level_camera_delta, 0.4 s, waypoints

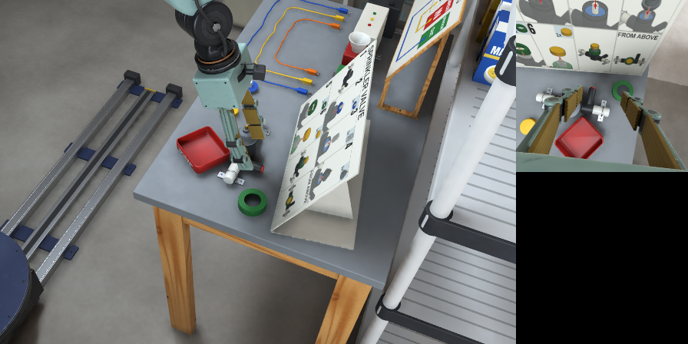R 37 958 848, 30 95 -9, -28 0 -96, 88. Camera 1083, 4 78 63, 100 -6 0

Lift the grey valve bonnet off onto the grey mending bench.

R491478561494500480500
